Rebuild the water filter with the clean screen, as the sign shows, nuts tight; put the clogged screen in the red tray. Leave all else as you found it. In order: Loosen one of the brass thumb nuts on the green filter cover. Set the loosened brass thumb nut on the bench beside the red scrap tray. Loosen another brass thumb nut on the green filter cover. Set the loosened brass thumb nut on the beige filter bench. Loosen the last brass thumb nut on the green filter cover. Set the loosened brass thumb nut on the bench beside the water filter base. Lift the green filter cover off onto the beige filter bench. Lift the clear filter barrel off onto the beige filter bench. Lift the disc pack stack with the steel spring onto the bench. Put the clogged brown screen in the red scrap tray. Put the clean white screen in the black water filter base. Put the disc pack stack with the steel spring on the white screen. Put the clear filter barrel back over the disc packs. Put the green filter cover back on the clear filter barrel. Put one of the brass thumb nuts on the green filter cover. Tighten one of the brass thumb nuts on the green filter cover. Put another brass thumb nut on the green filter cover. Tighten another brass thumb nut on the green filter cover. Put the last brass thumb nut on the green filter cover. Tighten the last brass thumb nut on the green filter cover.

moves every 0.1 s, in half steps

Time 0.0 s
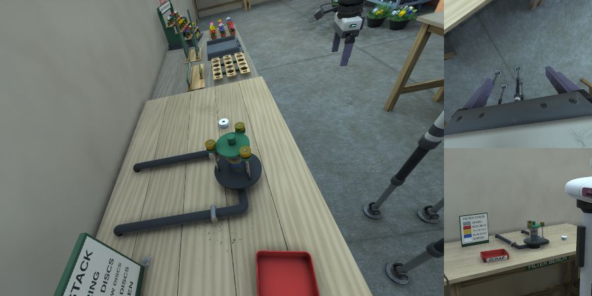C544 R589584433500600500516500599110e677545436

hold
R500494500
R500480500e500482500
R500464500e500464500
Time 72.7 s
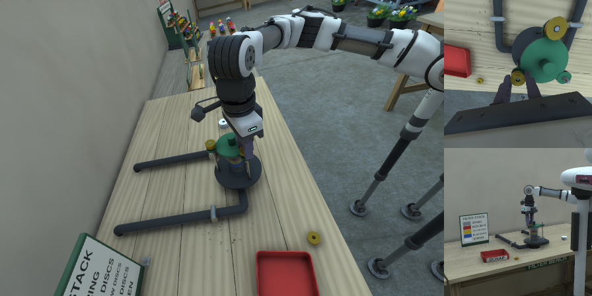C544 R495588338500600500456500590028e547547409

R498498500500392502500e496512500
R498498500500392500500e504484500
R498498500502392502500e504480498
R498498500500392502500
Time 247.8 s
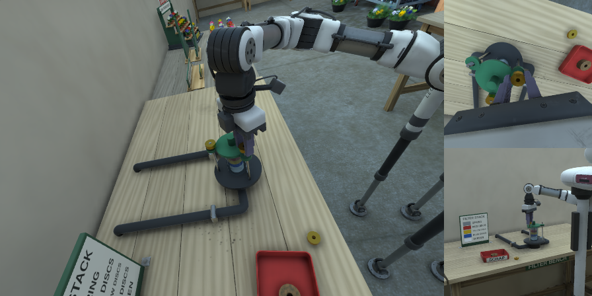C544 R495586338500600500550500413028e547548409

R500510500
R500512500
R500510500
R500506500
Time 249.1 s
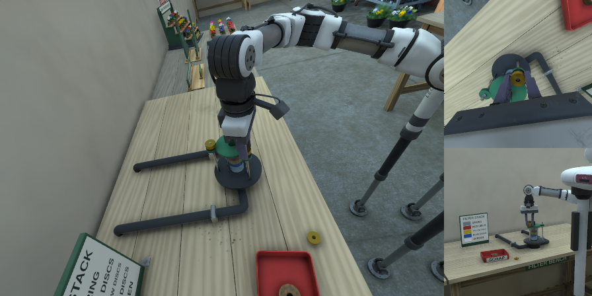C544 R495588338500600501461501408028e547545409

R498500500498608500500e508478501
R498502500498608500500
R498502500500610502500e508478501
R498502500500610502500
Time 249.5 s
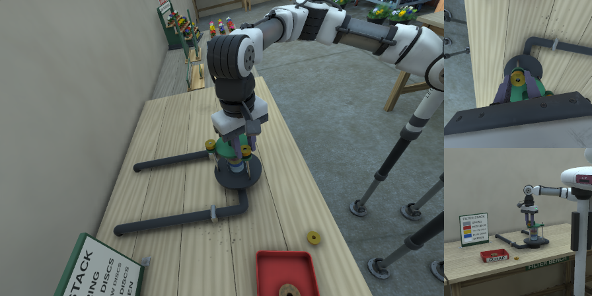C544 R495588338500600500406501465028e549541409

R498502500498608500500e508474499
R498502500498608500500
R498502500500608502500
R498502500500608500500e500500500
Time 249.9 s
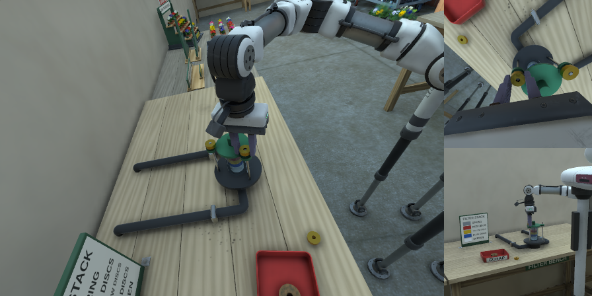C544 R495588338500600500410500543028e550536409

R498502500500608500500
R498502500500608500500e500504502
R498502500500608500500e500506502
R498502500500608500500
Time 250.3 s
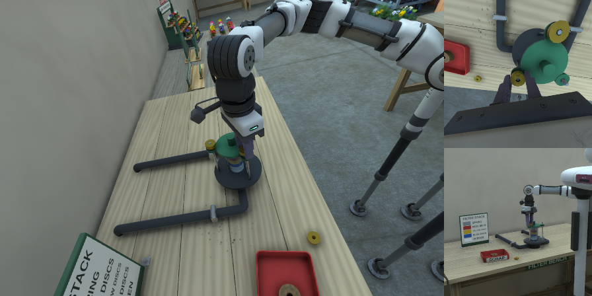C544 R495588338500600500469500595028e550537409

R498502500500608500500e502500502
R498502500500608500500e500504502
R498502500500608500500
R498502500500608500500e502500502
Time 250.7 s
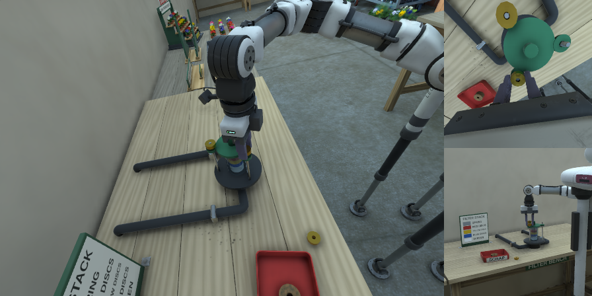C544 R495588338500600500547500588028e550536408

R498502500500608502500e500504502
R498502500500608502500
R498502500498604500500e502498502
R498502500498586500500e498508504
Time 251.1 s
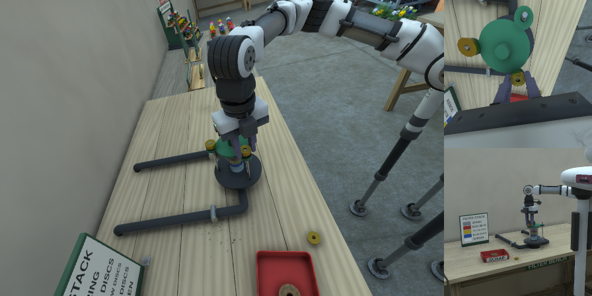C544 R495588338500600500596500529028e550536408

R498502500500562502500
R498502500500534502500
hold
hold
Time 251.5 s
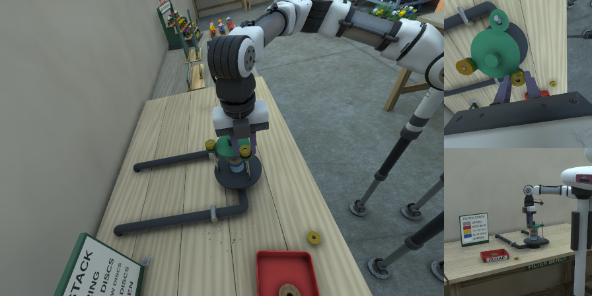C544 R495588338500600500600500499028e550536409

R498502500500500500510
R498502500500500500509
hold
hold
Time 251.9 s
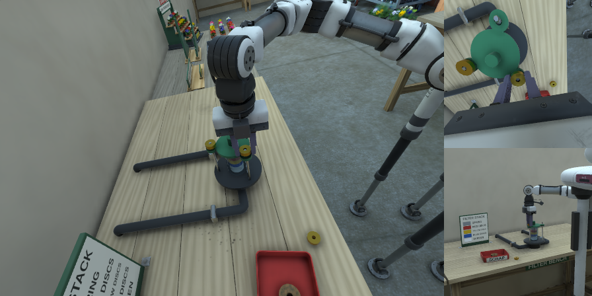C544 R495588338500600500600500499028e550536409

hold
R500500500
R502498500500496502500
R502498500500476502500
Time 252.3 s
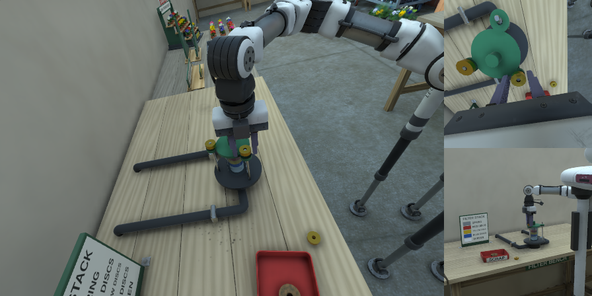C544 R495588338500600500600500500037e550536409

R500498500500452500500
R500500500500426500500
R500500500500404500500e494520501
R500500500502394500500
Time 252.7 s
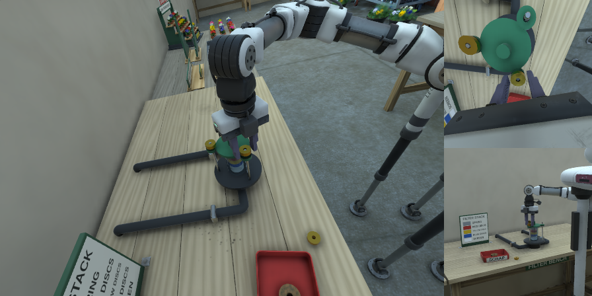C544 R495588338500600499587500550037e549540410

R500500500502392500500e492522499
R500500498500392500500
R498500500500392500500e494518499
R500500500502392500500
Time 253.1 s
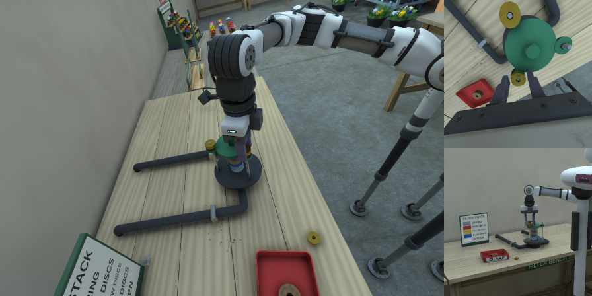C544 R495588338500600499524501597037e548545409

R500500500502392500500e496514500
R500502500500392500500
R500500500500392500500e498508500
R500500500502392500500e504486500
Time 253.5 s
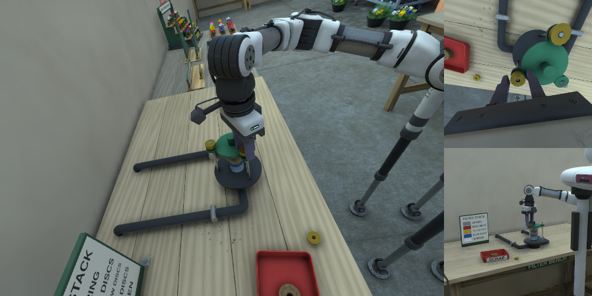C544 R495588338500600499447501585037e547548409

R500500500502392500500e502488498
R500498500500392500500
R500500500500392500500e496516500
R500500500500392500500e504488500
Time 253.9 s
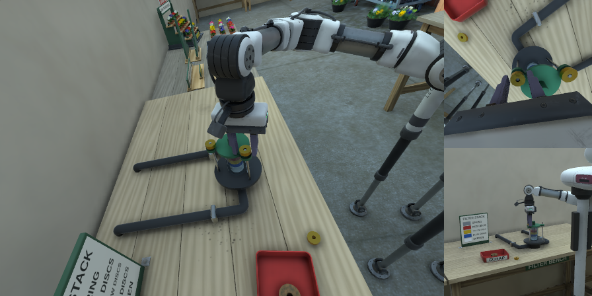C544 R495588338500600500402500520037e547548409

R500500500502392500500e504486500
R500500502502394502500e500500500
R500502500500392500500
R500500500500392500500e500498500
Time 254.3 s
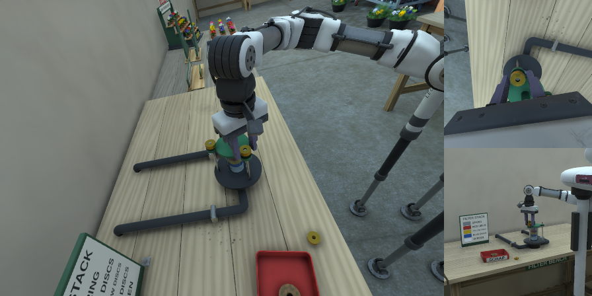C544 R495588338500600500417500444037e547548409

R500500500500392500500e504482500
R500500500500392500500
R500500500500392500500e496514500
R500500500500392500500e498510500
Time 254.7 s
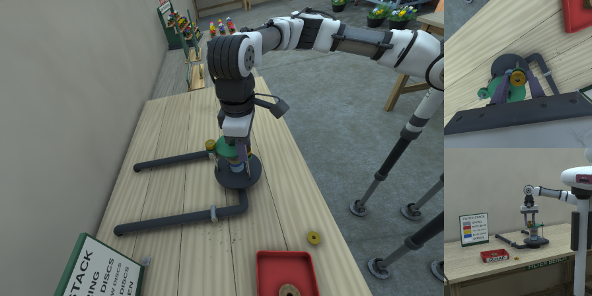C544 R495588338501600500484500401037e547548409

R500500500502396502500e504486500
R500500500502414502500e506484503
R500500500500438500463
R500500500500468498500
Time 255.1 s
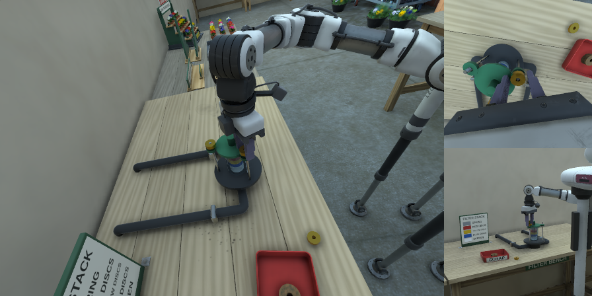C544 R495588338500600500546500411037e547547409

R500500500500490500500
hold
hold
hold
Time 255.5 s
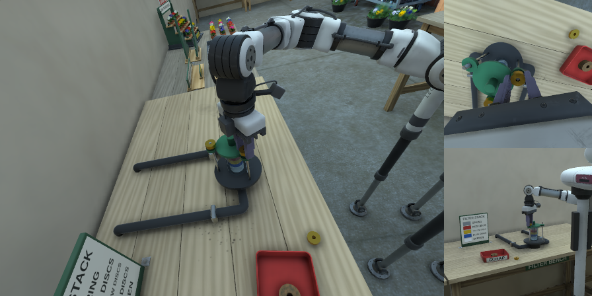C544 R495588338500600500550500413028e547547409

R500500500500504500500
R500500500500522500500e502488498
R500500500500546500500
R500500500500574500500
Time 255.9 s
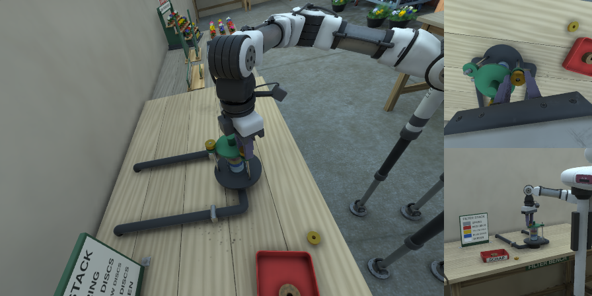C544 R495588338500600500534500406028e547546409

R500500500498596500500e504486500
R500500500498606500500e508480503
R500500500498608500500e508476501
R500500500498608500500
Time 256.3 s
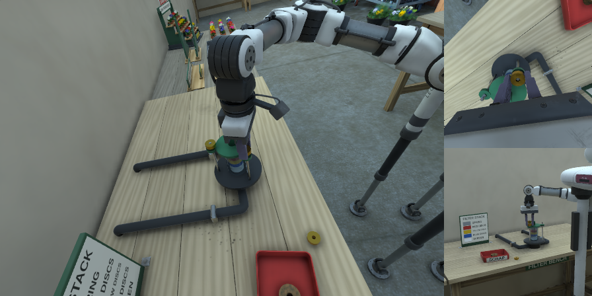C544 R495588338500600500461500408028e549542409

R500500500498608500500e508476499
R500500500498608500500
R500500500498608500500e508476497
R500500500498608500500
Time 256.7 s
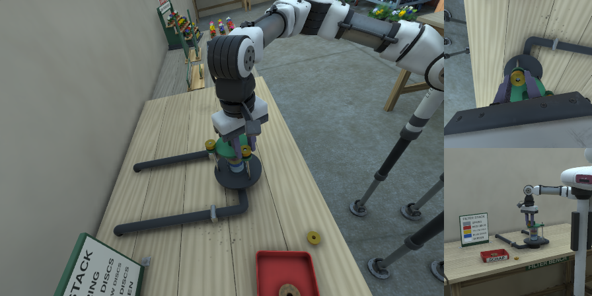C544 R495588338500600500406500465028e550537409

R500500500500608500500e500502502
R500500500500608500500
R498500498500608500500
R498500500500608500500e500502500
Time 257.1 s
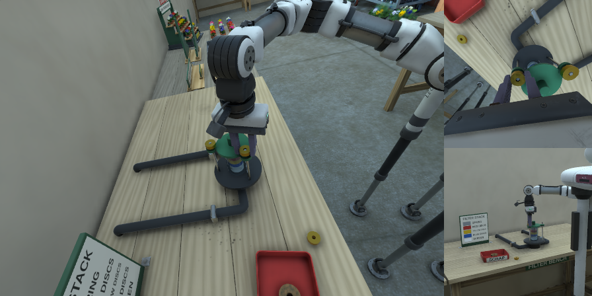C544 R495588338500600500410500543028e550536408

R498500500498608502500
R498500500498608500500
R498500500500608500500e498504500
R498500500500608500500
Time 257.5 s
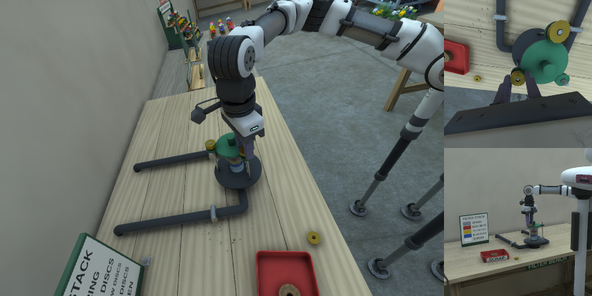C544 R495588338500600500468500595028e550536409

R498500500498608500500e498504500
R498500500500610502500e498506502
R498500500500610500500
R498500500498608500500e500500500
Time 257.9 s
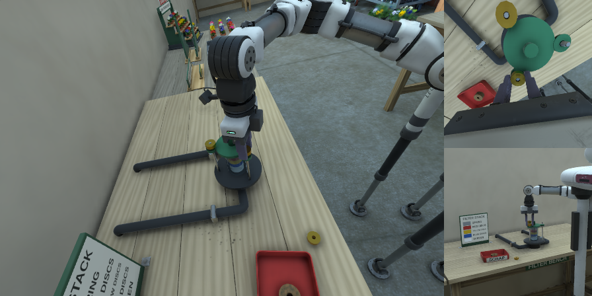C544 R495588338500600500547500588028e550537409

R498500500500608502500e500502500
R498500500500608502500
R498500500498604502500
R498500500500586502500e498508502
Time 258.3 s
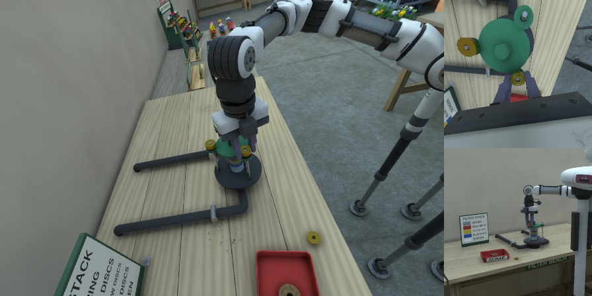C544 R495588338500600500596500529028e551536408

R498500502500562502500
R498500500498534500500
hold
R498500500500502502500
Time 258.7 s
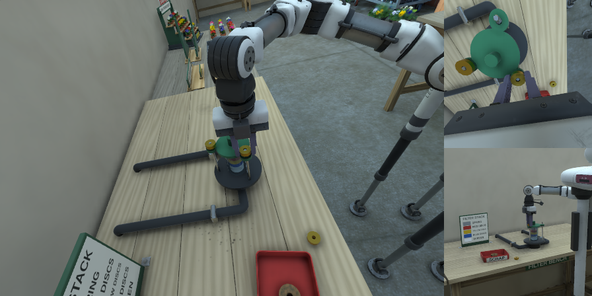C544 R495588338500600500600500499028e550537409

hold
hold
R498500502500498500510
R498500502500498500509
hold
